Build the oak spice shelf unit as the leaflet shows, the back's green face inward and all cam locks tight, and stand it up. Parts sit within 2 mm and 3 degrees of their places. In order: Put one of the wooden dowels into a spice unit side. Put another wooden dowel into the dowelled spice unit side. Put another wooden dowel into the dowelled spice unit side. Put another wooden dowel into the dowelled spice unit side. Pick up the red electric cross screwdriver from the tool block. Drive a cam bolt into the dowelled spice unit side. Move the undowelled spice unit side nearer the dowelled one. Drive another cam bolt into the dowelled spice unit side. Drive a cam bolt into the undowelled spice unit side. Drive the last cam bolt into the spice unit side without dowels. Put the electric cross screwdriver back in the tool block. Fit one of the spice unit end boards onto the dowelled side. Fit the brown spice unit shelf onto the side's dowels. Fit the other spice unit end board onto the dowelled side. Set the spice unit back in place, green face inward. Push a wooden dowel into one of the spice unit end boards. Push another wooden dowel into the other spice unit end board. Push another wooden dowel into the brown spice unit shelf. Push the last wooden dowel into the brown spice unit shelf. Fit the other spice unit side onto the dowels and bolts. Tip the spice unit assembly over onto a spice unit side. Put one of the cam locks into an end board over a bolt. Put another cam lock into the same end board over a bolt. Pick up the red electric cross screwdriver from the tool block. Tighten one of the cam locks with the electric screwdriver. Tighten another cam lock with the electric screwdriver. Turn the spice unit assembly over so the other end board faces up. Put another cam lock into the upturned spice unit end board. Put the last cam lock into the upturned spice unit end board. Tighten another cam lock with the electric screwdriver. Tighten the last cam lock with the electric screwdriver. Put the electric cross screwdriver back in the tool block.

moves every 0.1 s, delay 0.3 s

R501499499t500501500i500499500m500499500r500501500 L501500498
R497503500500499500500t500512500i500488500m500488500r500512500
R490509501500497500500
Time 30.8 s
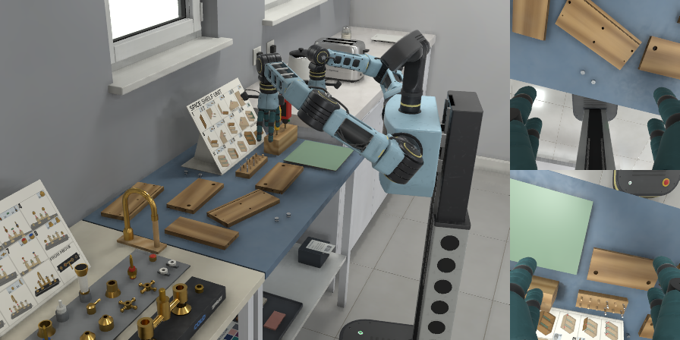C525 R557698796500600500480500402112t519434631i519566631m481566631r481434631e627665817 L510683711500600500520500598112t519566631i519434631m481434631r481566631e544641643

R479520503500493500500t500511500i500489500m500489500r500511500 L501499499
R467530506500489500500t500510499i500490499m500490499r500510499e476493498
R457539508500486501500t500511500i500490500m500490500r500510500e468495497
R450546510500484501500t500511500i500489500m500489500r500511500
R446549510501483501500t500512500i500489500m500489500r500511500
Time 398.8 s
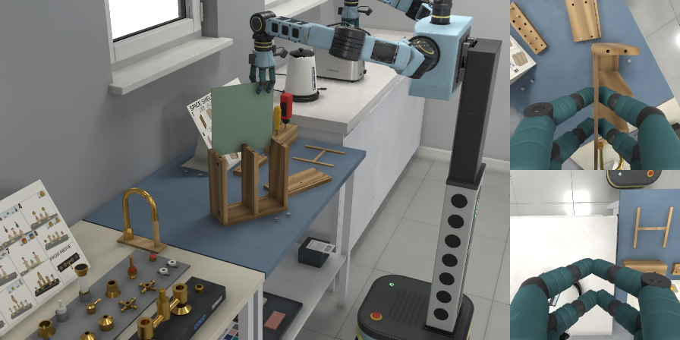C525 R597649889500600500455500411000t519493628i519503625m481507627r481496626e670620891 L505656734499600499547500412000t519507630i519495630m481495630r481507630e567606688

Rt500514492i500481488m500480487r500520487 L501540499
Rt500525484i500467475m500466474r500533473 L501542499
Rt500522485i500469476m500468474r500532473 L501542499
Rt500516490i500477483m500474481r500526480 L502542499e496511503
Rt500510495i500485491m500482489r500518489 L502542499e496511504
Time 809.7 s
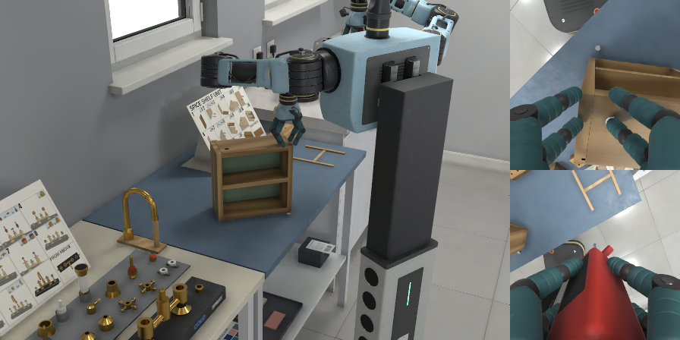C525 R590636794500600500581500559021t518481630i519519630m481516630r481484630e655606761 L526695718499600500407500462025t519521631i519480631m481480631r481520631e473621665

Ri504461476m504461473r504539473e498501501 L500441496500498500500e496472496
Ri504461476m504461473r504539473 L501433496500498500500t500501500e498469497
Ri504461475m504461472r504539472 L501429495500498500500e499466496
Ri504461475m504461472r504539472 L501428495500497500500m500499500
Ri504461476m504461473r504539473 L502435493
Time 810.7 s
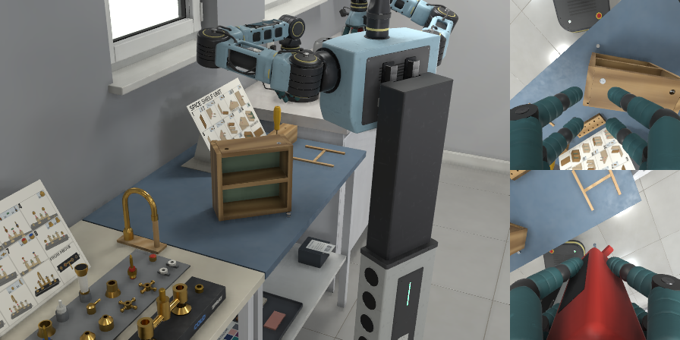C525 R590636794500600500581500559021t518481630i519519630m481516630r481484630e654607761 L527653716500600502409500458024t519520631i519480631m481480631r481519631e471602662

Ri504461476m504461473r504539473 L505534478499498500500e496511495
Ri504461476m504461473r504539473 L503550488499498500500
Ri504461475m504461472r504539472 L502562494500497500500
Ri504461475m504461472r504539472 L501568497
Ri504461475m504461472r504539472 L501571496501497500500
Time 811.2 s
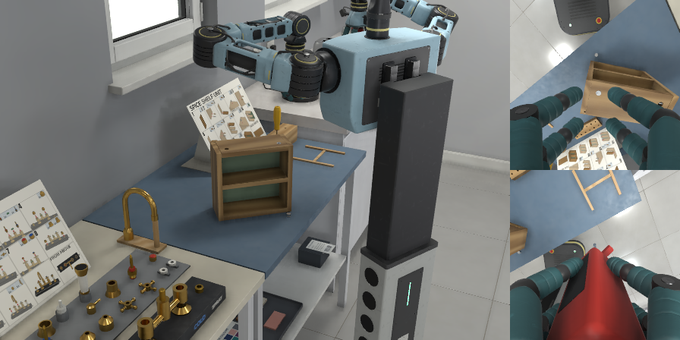C525 R590636794500600500581500559021t518481630i519519630m481516630r481484630e654607761 L530652705499600503410500455024t519520631i519480631m481480631r481519631e469601657

Ri504461476m504461473r504539473 L501572496e502532505
Ri504461476m504461473r504539473 L501573495501497500500
Ri504461476m504461473r504539473 L501573496
Ri504461475m504461472r504539472 L501573496502497501500
Ri504461475m504461472r504539472 L501572497502497501500
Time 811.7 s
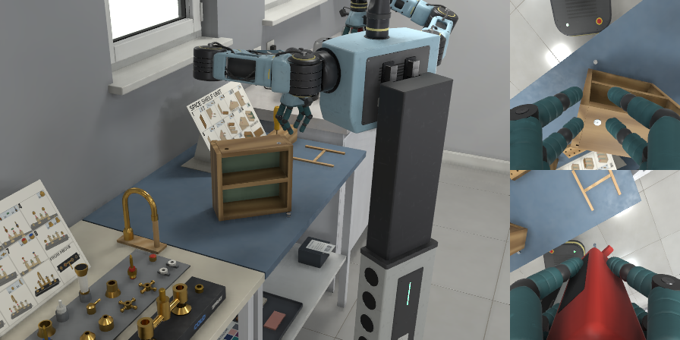C525 R590636794500600500581500559021t518481630i519519630m481516630r481484630e654607761 L530681704499600502412500452024t519520631i519480631m481480631r481520631e469614659

Ri504461475m504461472r504539472 L501572497
Ri504461476m504461473r504539473 L500572497502498500500e514535505
Ri504461476m504461473r504539473 L500572497502497500500e516535505
Ri504461476m504461473r504539473 L500571497e518535504
Ri504461475m504461472r504539472 L500563497502498500500e518532503
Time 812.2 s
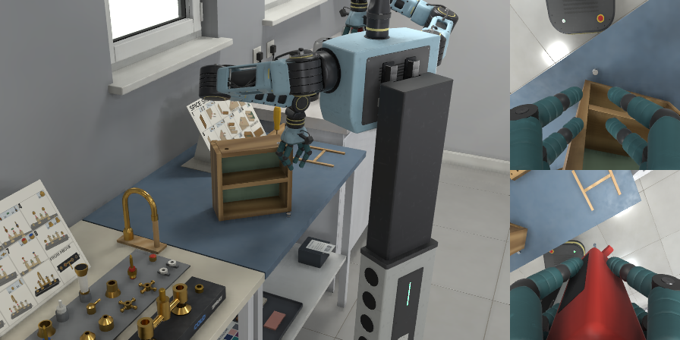C525 R590636794500600500581500559021t518481630i519519630m481516630r481484630e654607761 L531712703498600502414499448024t519520631i519480631m481480631r481520631e473629662

Ri504461475m504461472r504539472 L500552498502498500500
Ri504461475m504461472r504539472 L500539498
Ri504461476m504461473r504539473 L500528498
Ri504461476m504461473r504539473 L500521498
Ri504461475m504461472r504539472 L500518498
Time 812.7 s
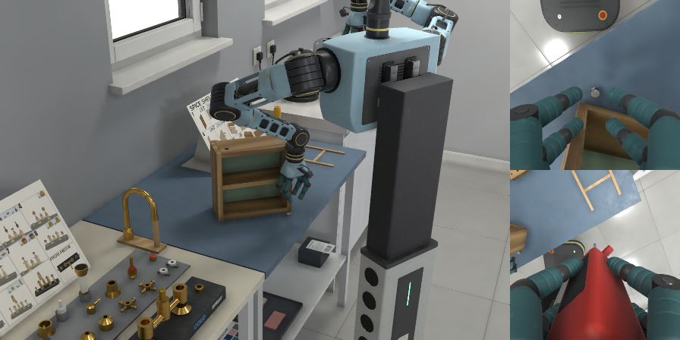C525 R590636794500600500581500559021t518481630i519519630m481516630r481484630e654607761 L531740703498600503416500446024t519520631i519480631m481480631r481520631e480643664

Ri504461475m504461472r504539472 L500513499
Ri504461475m504461472r504539472
Ri504461476m504461473r504539473
Ri504461476m504461473r504539473
Ri504461475m504461472r504539472
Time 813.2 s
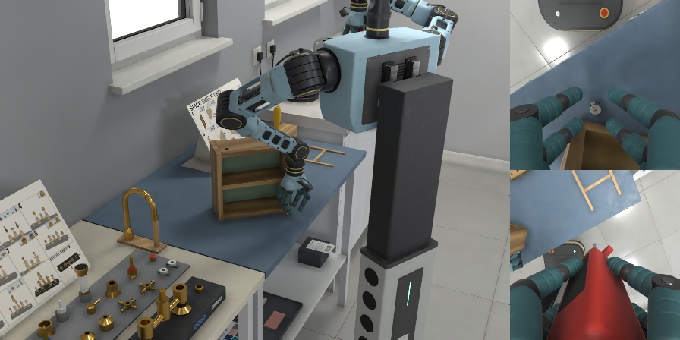C525 R590636794500600500581500559021t518481630i519519630m481516630r481484630e654607761 L531750702498600504417500445024t519520631i519480631m481480631r481520631e484649664

Ri504461475m504461472r504539472
Ri504461475m504461472r504539472 L499502498
Ri504461476m504461473r504539473 L499508497
Ri504461476m504461473r504539473 L499514497
Ri504461475m504461472r504539472 L500516497
Ri504461475m504461472r504539472 L500514497
Ri504461475m504461472r504539472 L500509498
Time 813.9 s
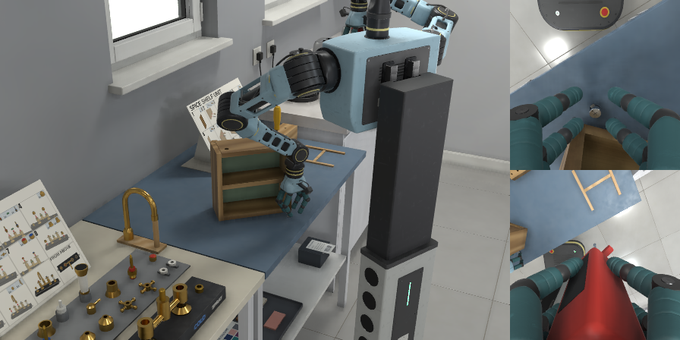C525 R590636794500600500581500559021t518481630i519519630m481516630r481484630e654607761 L531752702498600504417500445024t519520631i519480631m481480631r481520631e484650664

Ri504461476m504461473r504539473
Ri504461476m504461473r504539473
Ri504461475m504461472r504539472
Ri504461475m504461472r504539472
Ri504461475m504461472r504539472 Lt500497500i500503500m500504500r500496500
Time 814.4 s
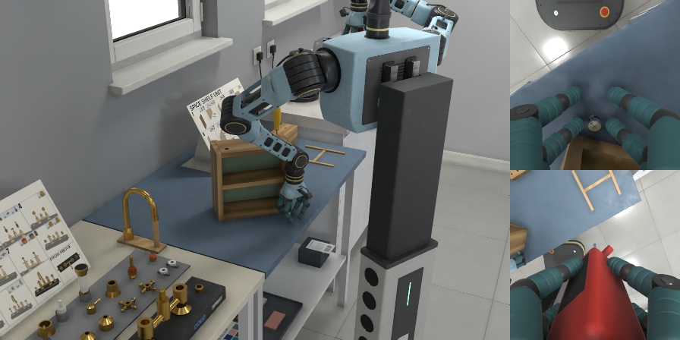C525 R590636794500600500581500559021t518481630i519519630m481516630r481484630e654607761 L531757702498600504416500445024t519520631i519480631m481480631r481520631e486652664

Ri504461476m504461473r504539473 Lt500495500i500505500m500505500r500495500
Ri504461476m504461473r504539473 Lt500495500m500505500r500495500
Ri504461475m504461472r504539472 Lt500495500i500505500m500505500r500495500
Ri504461475m504461472r504539472 Lt500499500i500501500m500501500r500499500
Ri504461475m504461472r504539472 Lt500496499i500506498m500507498r500494498
Ri504461476m504461473r504539473 L500499498t500494498i500509497m500510496r500490496
Ri504461476m504461473r504539473 L499492498i500509497m500510496
Ri504461475m504461472r504539472 L499483498t500496498m500510496r500490496
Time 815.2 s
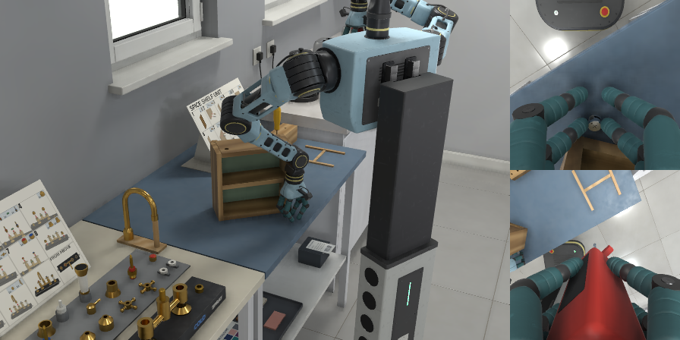C525 R590636794500600500581500559021t518481630i519519630m481516630r481484630e654607761 L531757702498600504416500445012t519514631i519486631m481485631r481514631e486653663

Ri504461475m504461472r504539472 L499468499t500498499
Ri504461475m504461472r504539472 L500454499t500504502i500495503m500501501r500499501e482475501
Ri504461476m504461473r504539473 L500441499i500494503
Ri504461476m504461473r504539473 L500432498
Ri504461475m504461472r504539472 L499428499
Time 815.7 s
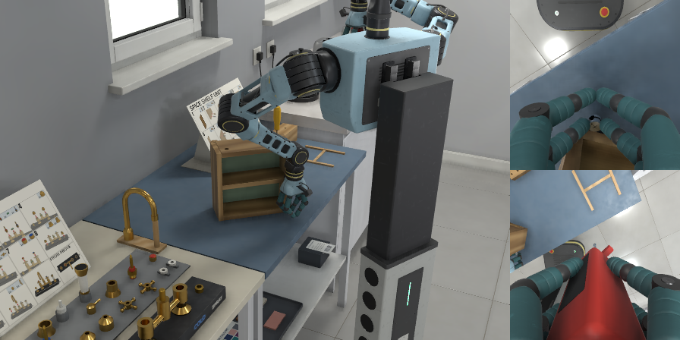C525 R590636794500600500581500559021t518481630i519519630m481516630r481484630e654607761 L531752702498600504417500445000t519508629i519494628m481487631r481513631e484650663

Ri504461475m504461472r504539472 L500426498m500503499r500497499
Ri504461475m504461472r504539472 L500426498e484461498
Ri504461476m504461473r504539473 L500426498
Ri504461476m504461473r504539473 L500427498m500504498r500496498
Ri504461475m504461472r504539472 L499428498499499500500
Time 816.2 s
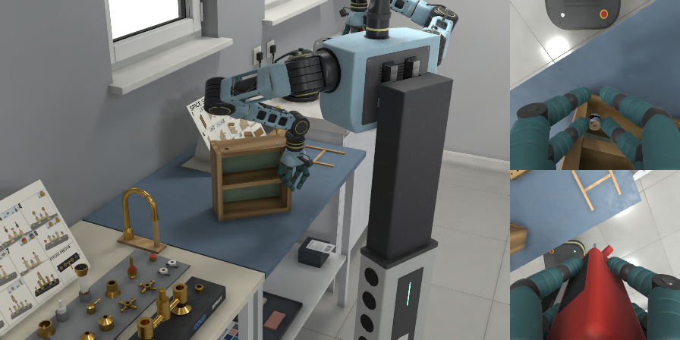C525 R590636794500600500581500559021t518481630i519519630m481516630r481484630e654607761 L531724702498600505416501445008t519512631i519488631m481486632r481514632e475636661

Ri504461475m504461472r504539472 L497437499499494500500
Ri504461475m504461472r504539472 L496449500499488500500
Ri504461476m504461473r504539473 L492466501499479500500m500504498r500496498
Ri504461476m504461473r504539473 L489480503499471500500r500495498
Ri504461475m504461472r504539472 L486491504499465500500m500505498e497496495
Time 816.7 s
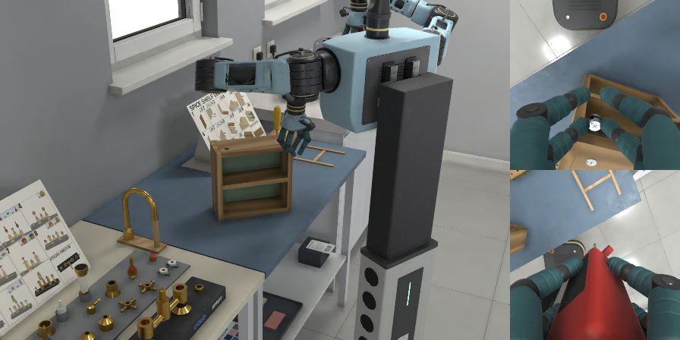C525 R590636794500600500581500559021t518481630i519519630m481516630r481484630e654607761 L531694702498600505418501443008t519512631i519488631m481487631r481513631e469621659

Ri504461475m504461472r504539472 L485497505499462500500e498499496
Ri504461475m504461472r504539472 L484499505499461499500e498499495
Ri504461476m504461473r504539473 L484499505500461499500r500495499
Ri504461476m504461473r504539473 L483499505500461499500m500506499r500494499
Ri504461475m504461472r504539472 L482499505500461500500
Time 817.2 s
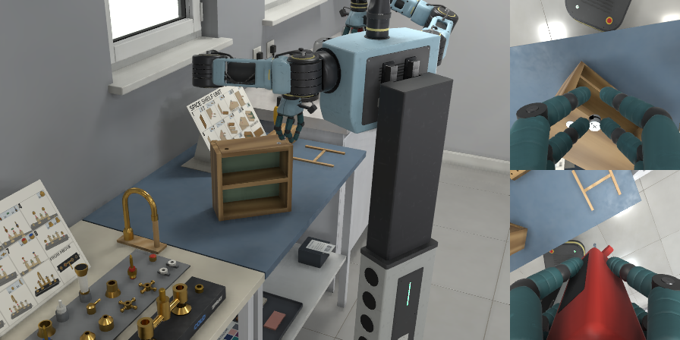C525 R590636794500600500581500559021t518481630i519519630m481516630r481484630e654607761 L526685704496600502447500415008t519512631i519488631m481487631r481513631e468617657

Ri504461475m504461472r504539472 L481499505500461500500r500494498
Ri504461475m504461472r504539472 L480499505500461500500
Ri504461476m504461473r504539473 L485500504500471500500m500507498
Ri504461476m504461473r504539473 L491500502
Ri504461475m504461472r504539472 Lm500507497r500494497
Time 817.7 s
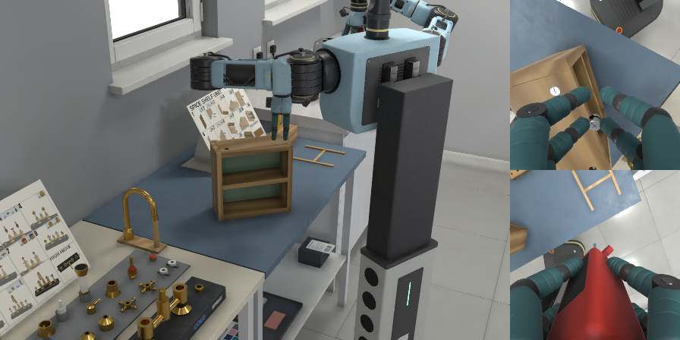C525 R590636794500600500581500559021t518481630i519519630m481516630r481484630e654607761 L519685707497600500503500400008t519512631i519488631m481487632r481513632e467618653

Ri504461475m504461472r504539472 L499499498501499500500
Ri504461475m504461472r504539472 Lm500507497r500493497
Ri504461476m504461473r504539473
Ri504461476m504461473r504539473 Lm500507497
Ri504461475m504461472r504539472 L497500499500495500500
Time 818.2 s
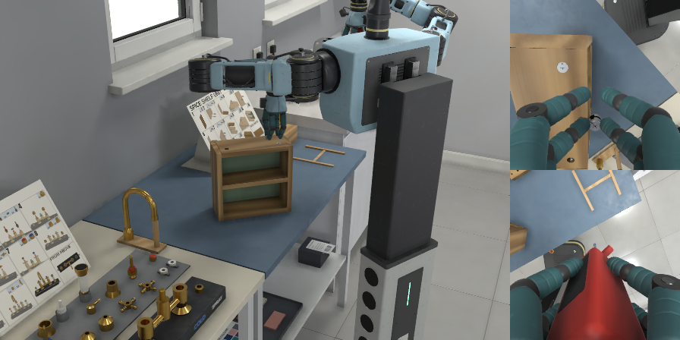C525 R590636794500600500581500559021t518481630i519519630m481516630r481484630e654607761 L515685708497600499528499404008t519512631i519488631m481487632r481513631e466619652

Ri504461475m504461472r504539472 L491500502500483500500r500492497
Ri504461475m504461472r504539472 L484500504500471500500e498498495
Ri504461476m504461473r504539473 L479499505500464500500
Ri504461476m504461473r504539473 L477499504501462500500
Ri504461475m504461472r504539472 L477499503501461500500m500508497r500491497
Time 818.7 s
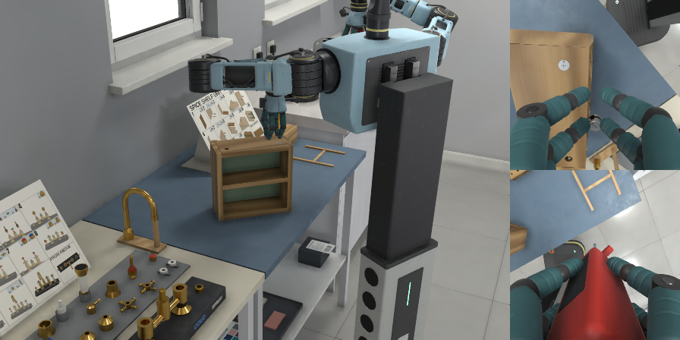C525 R590636794500600500581500559021t518481630i519519630m481516630r481484630e654607761 L514685708497600499534500406008t519512631i519488631m481487631r481513631e466619651

Ri504461475m504461472r504539472 L476499503501461500500
Ri504461475m504461472r504539472 L476499503500461500500
Ri504461476m504461473r504539473 L475499503500461500500
Ri504461476m504461473r504539473 L475499502501461500500r500491497e498498492
Ri504461475m504461472r504539472 L474499501501461500500
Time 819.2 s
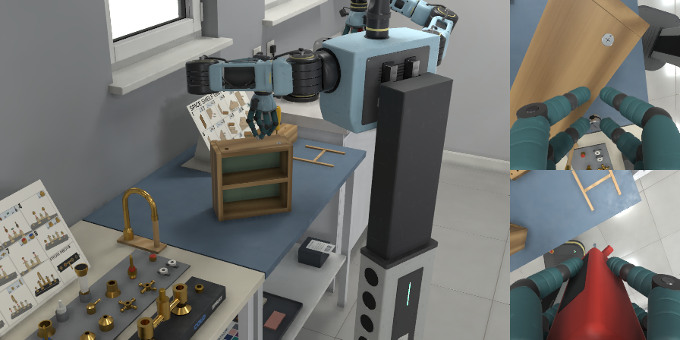C525 R590636794500600500581500559021t518481630i519519630m481516630r481484630e654607761 L504684711499600498578500438008t519512631i519488631m481487631r481513631e465619647

Ri504461475m504461472r504539472 L474499500501461500500
Ri504461475m504461472r504539472 L475499499501461500500r500490497
Ri504461476m504461473r504539473 L475499498501461501500
Ri504461476m504461473r504539473 L475500498500461501500m500509497
Ri504461475m504461472r504539472 L474499497500461501500r500490496
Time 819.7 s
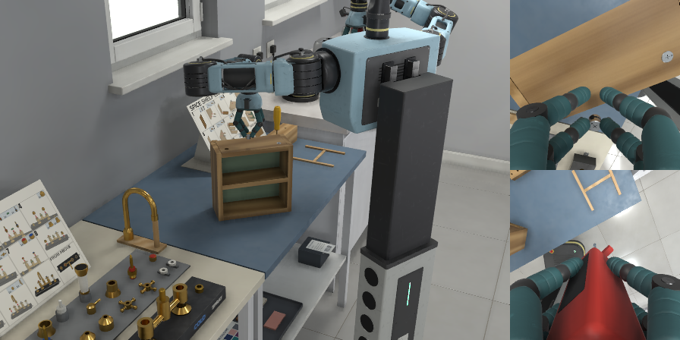C525 R590636794500600500581500559021t518481630i519519630m481516630r481484630e654607761 L494684712500600498600499491008t519512631i519488631m481487631r481513631e464619643

Ri504461475m504461472r504539472 L475499497501461501500e499499493
Ri504461475m504461472r504539472 L475499496501461501500e499498493
Ri504461476m504461473r504539473 L476499495501462501500m500510496e499497493
Ri504461476m504461473r504539473 L477499495500462500500
Ri504461475m504461472r504539472 L480500495500465500500
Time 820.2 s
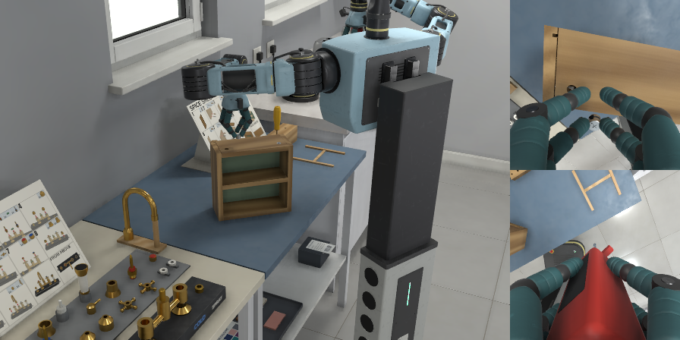C525 R590636794500600500581500559021t518481630i519519630m481516630r481484630e654607761 L483684712501600499588500547008t519512631i519488631m481487631r481512632e463619639

Ri504461475m504461472r504539472 L484501496500472501500
Ri504461475m504461472r504539472 L489504496501480501500
Ri504461476m504461473r504539473 L493509497501488501500m500511496
Ri504461476m504461473r504539473 L497513497
Ri504461475m504461472r504539472 L499515498500498500500m500511495r500490495
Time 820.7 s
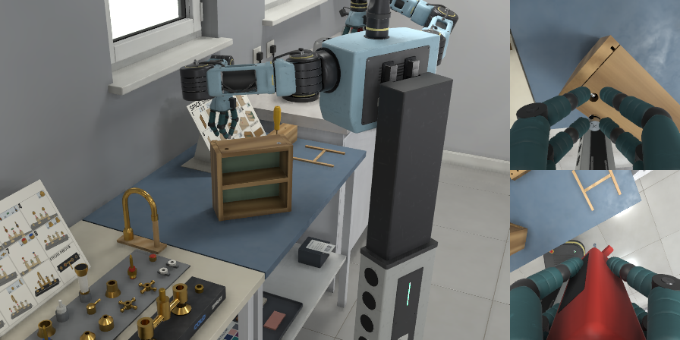C525 R590636794500600500581500559021t518481630i519519630m481516630r481484630e654607761 L473684711501600499552500586008t519512631i519488631m481487631r481512631e463619635

Ri504461475m504461472r504539472 L501514498
Ri504461475m504461472r504539472
Ri504461476m504461473r504539473
Ri504461476m504461473r504539473
Ri504461475m504461472r504539472 Lm500511496
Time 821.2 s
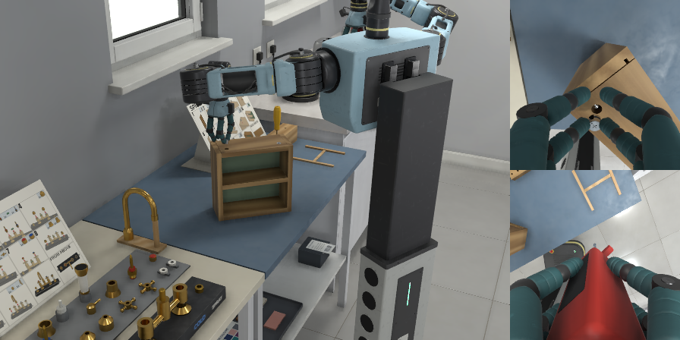C525 R590636794500600500581500559021t518481630i519519630m481516630r481484630e654607761 L471689710500600500542500591008t519512631i519488631m481487631r481512631e463621635

Ri504461475m504461472r504539472
Ri504461475m504461472r504539472 L500500499
Ri504461476m504461473r504539473 L500502499500499500500
Ri504461476m504461473r504539473 L500506500500497500500r500489496
Ri504461475m504461472r504539472 L500508500500496500500
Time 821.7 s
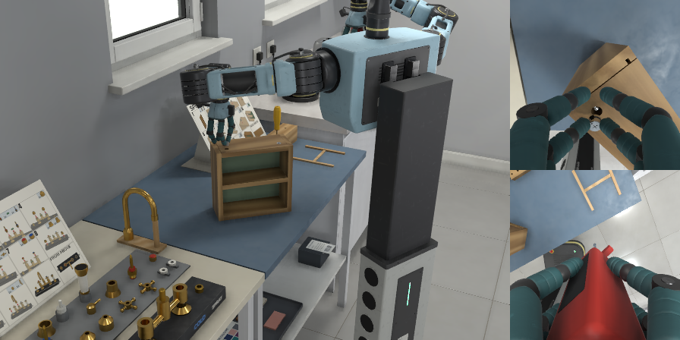C525 R590636794500600500581500559021t518481630i519519630m481516630r481484630e654607761 L472690710500600500542500591008t519512631i519488631m481487631r481513631e463621635

Ri504461475m504461472r504539472 L500508499500496500500
Ri504461475m504461472r504539472 L501508499m500512496
Ri504461476m504461473r504539473 L501507499
Ri504461476m504461473r504539473 L501505499
Ri504461475m504461472r504539472 Lr500488496
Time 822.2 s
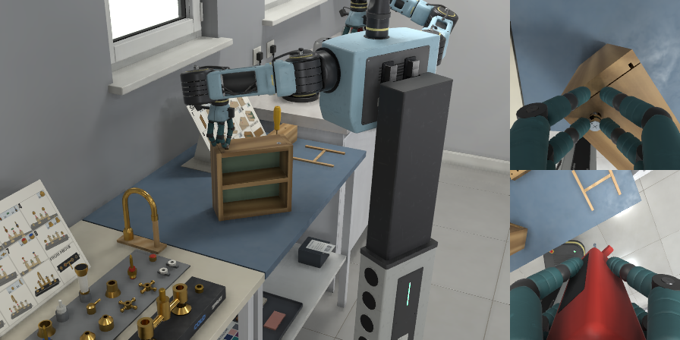C525 R590636794500600500581500559021t518481630i519519630m481516630r481484630e654607761 L471693710500600500538500592008t519512631i519488631m481488631r481513631e463622636

Ri504461475m504461472r504539472
Ri504461475m504461472r504539472 Lm500512495
Ri504461476m504461473r504539473
Ri504461476m504461473r504539473
Ri504461475m504461472r504539472 Lt500508500i500492500m500503496r500497496
Ri504461475m504461472r504539472 Lm500501496r500498496
Ri504461475m504461472r504539472 Lt500507500i500493500m500500497r500500497
Ri504461476m504461473r504539473 Lt500505500i500494500m500499498r500501498
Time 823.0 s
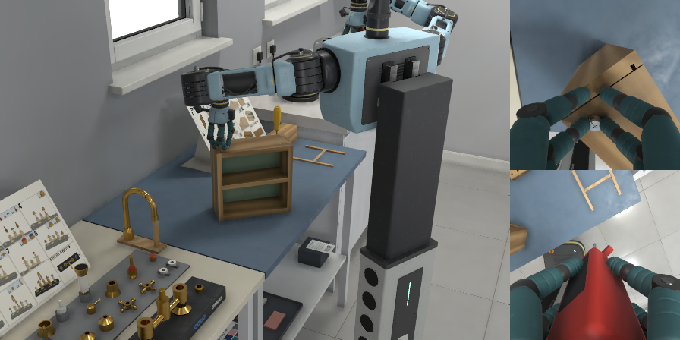C525 R590636794500600500581500559021t518481630i519519630m481516630r481484630e654607761 L472695711501600500538500593009t519512631i519488631m481488631r481513631e464623636

Ri504461476m504461473r504539473 Li500495500m500498499r500502499
Ri504461475m504461472r504539472 Li500496500m500497500r500503500
Ri504461475m504461472r504539472 Lm500496501r500505501
Ri504461475m504461472r504539472 Li500500501m500495502r500505502
Ri504461476m504461473r504539473 Li500501500m500496502r500504502
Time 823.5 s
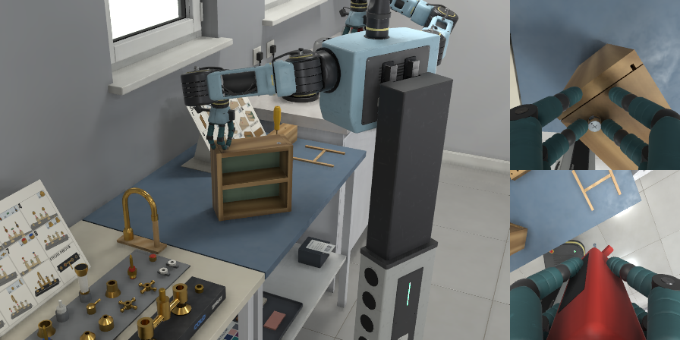C525 R590636794500600500581500559021t518481630i519519630m481516630r481484630e654607761 L472695711500600500538500593026t519521631i519479631m481485628r481515628e464623636

Ri504461476m504461473r504539473
Ri504461475m504461472r504539472 Li500501500
Ri504461475m504461472r504539472 Lt500500501r500501501
Ri504461475m504461472r504539472 L500499498
Ri504461476m504461473r504539473 L500494498t500496499i500507498m500506499r500494499
Ri504461476m504461473r504539473 L500489498t500499500i500501500m500500501r500499500
Ri504461475m504461472r504539472 L498487493r500501500
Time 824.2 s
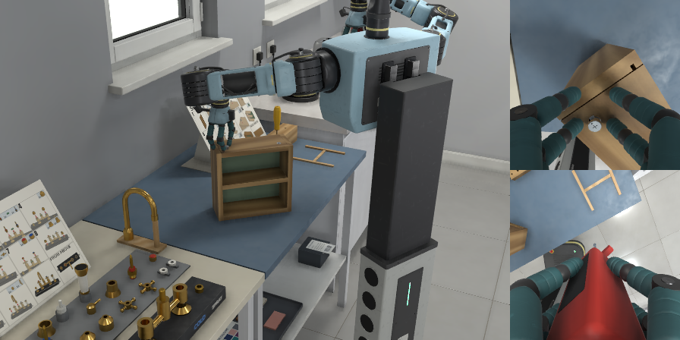C525 R590636794500600500581500559021t518481630i519519630m481516630r481484630e654607761 L472695711500600500538500593027t519522631i519479631m481480631r481521631e464623636

Ri504461475m504461472r504539472 L496491487m500497501
Ri504461475m504461472r504539472 L495497485
Ri504461476m504461473r504539473 L495502486i500499500
Ri504461476m504461473r504539473 L497505491
Ri504461475m504461472r504539472 L499506495
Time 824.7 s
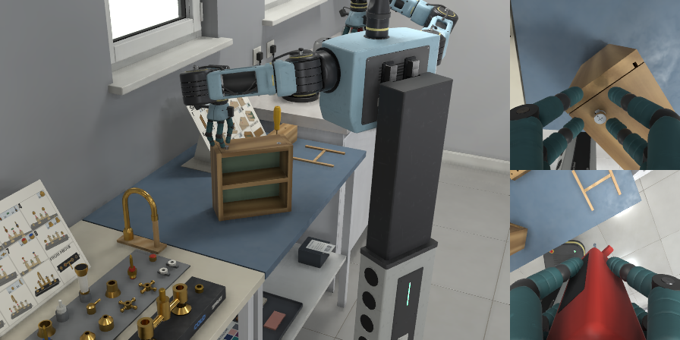C525 R590636794500600500581500559021t518481630i519519630m481516630r481484630e654607761 L471691708500600500538500593024t519520631i519480631m481480631r481520631e463622634

Ri504461475m504461472r504539472 L500507498
Ri504461475m504461472r504539472 L500507499
Ri504461476m504461473r504539473 L500505499
Ri504461476m504461473r504539473
Ri504461475m504461472r504539472
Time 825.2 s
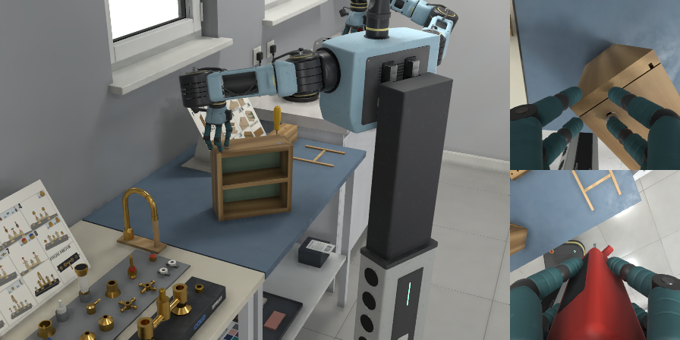C525 R590636794500600500581500559021t518481630i519519630m481516630r481484630e654607761 L470694706501600500538500593025t519521631i519480631m481480631r481521631e463622631

Ri504461475m504461472r504539472
Ri504461475m504461472r504539472
Ri504461475m504461473r504539472
R498499496i504461475m504461473r504539472 L500498498r500500501
R492499490i504461476m504461473r503539473 L500492498
R483500480i504461476m504461473r503539473 L500486499e499492501
R471501468500501500500i504461475m504461472r503539472 L501482499
R461503458i504461475m504461472r503539472 L501484498
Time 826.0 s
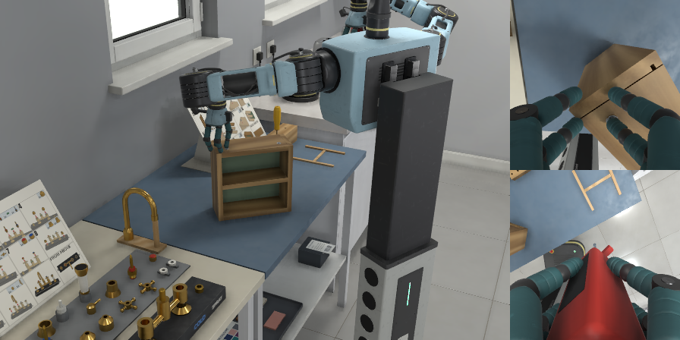C525 R590636794500600500581500559021t518481630i519519630m481516630r481484630e654607761 L470694706500600500538500593025t519521631i519480631m481480631r481521631e463622631

R453504451500501500500i504461475m504461472r503539472e471496509 L500490498r500500499
R449504447i504461475m504461473r503539472e465493509
R447504445i504461475m504461473r503539472e459489508
R447504444499501500500i504461476m504461473r503539473e457487506 L500499499
R447504444i504461476m504461473r503539473
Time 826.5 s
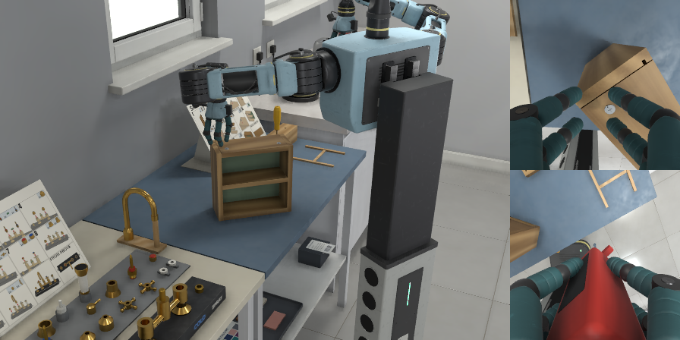C525 R575638779500600501581499558021t518481630i519519630m481516630r481484630e648607763 L470689706500600500538500593025t519521631i519480631m481479631r481520631e463620630

R448504444500502501500i504461475m504461472r503539472
R448505444i504461475m504461473r503539472
R447505444i504461475m504461473r503539472
R447505444499501501500i504461475m504461473r503539472
R447505444i504461476m504461473r503539473
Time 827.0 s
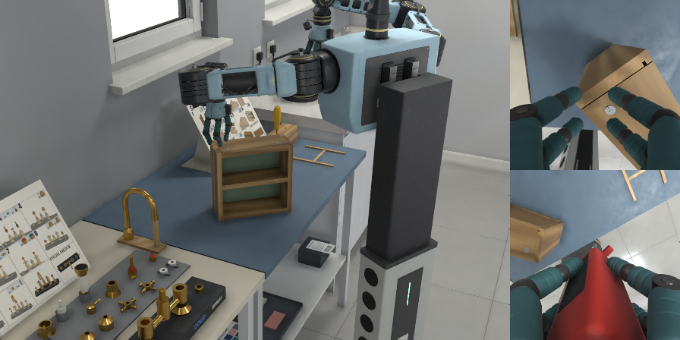C525 R553640756501600501582499557021t518481630i519519630m481516630r481484630e629602765 L469689706500600500538500593025t519521631i519480631m481479631r481521631e463620630

R448505445500501501500i504461476m504461473r503539473
R452505448500501501500i504461475m504461472r503539472 L502499499
R458504454i504461475m504461473r503539472
R468505464i504461475m503461473r503539472
R480509477i504461475m503461473r503539472
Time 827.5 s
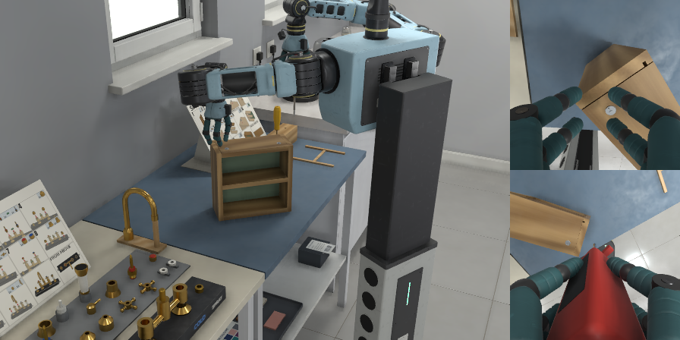C525 R530643733501600501583499556021t518481630i519519630m481516630r481484630e603601760 L469689706500600500538500593025t519521631i519480631m481479631r481521631e463620630

R490513489i504461475m503461473r503539472
R497516496i504461476m503461473r503539473
R501515499i504461476m503461473r503539473
Ri504461475m503461472r503539472
Ri504461475m503461473r503539472
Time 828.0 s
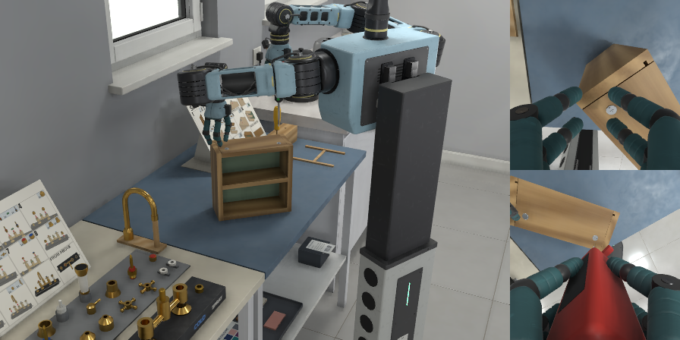C525 R519647720501600501583499555021t518481630i519519630m481516630r481484630e588601752 L469689705500600500538500593025t519521631i519480631m481479631r481521631e463620630

Ri504461475m503461473r503539472
Ri504461475m503461473r503539472
R502499500i504461476m503461473r503539473
Ri504461476m503461473r503539473
Ri504461475m503461473r503539472
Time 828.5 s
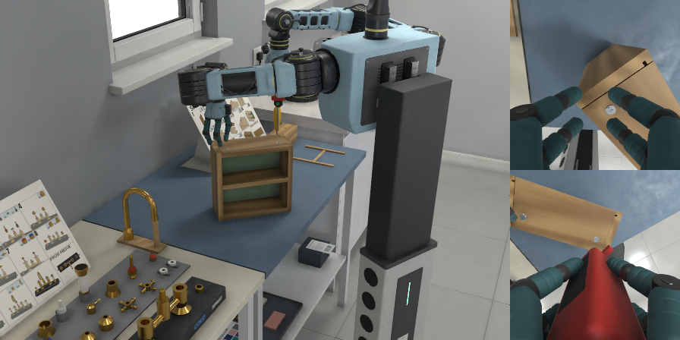C525 R518651720500600500583500555021t518481630i519519630m481516630r481484630e588603752 L469689706501600500538500593025t519521631i519480631m481479631r481521631e463620630

Ri504461475m503461473r503539472 L502499500
R503499501i504461475m503461473r503539472 L503499501
Ri504461476m503461473r503539473
Ri504461476m503461473r503539473
Ri504461475m503461473r503539472
Ri504461475m503461473r503539472
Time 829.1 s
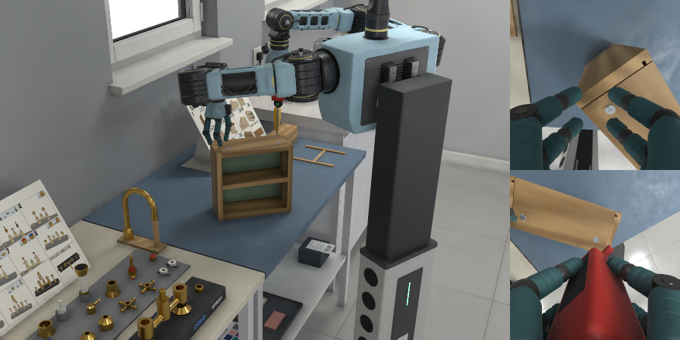C525 R519651721500600500583500555021t518481630i519519630m481516630r481484630e588603752 L469689706501600500538500593025t519521631i519480631m481479631r481521631e463620631

Ri504461475m503461473r503539472
Ri504461476m503461473r503539473
R502502499i504461476m503461473r503539473
R504509499i504461475m503461473r503539472
R505516498i504461475m503461473r503539472
R505520498i504461475m503461473r503539472
R504519498i504461475m503461473r503539472
R504514499i504461475m503461473r503539472
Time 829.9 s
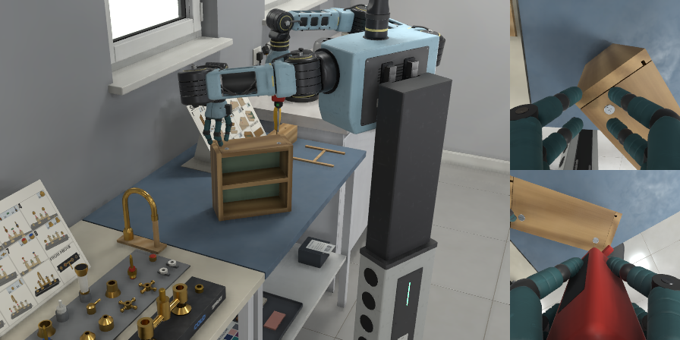C525 R519652721500600500583500555021t518481630i519519630m481516630r481484630e588604752 L470689706501600500538500593025t519521631i519480631m481479631r481521631e463620631

R503509499i504461475m503461473r503539472
R502506499i504461475m503461473r503539472
R502504500i504461475m503461473r503539472
R502503500i504461475m503461473r503539472
R502502500i504461475m503461473r503539472
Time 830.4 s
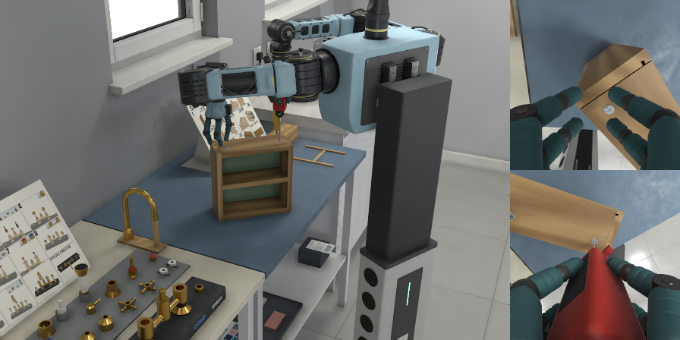C525 R520660720500600500583500555021t518481630i519519630m481516630r481484630e589607753 L470689706501600500538500593025t519521631i519480631m481479631r481521631e463620631

R502502499i504461475m503461473r503539472
R502502499i504461476m503461473r503539473
R502503499i504461476m503461473r503539473
R502504500i504461475m503461473r503539472 L502499500
Ri504461475m503461473r503539472
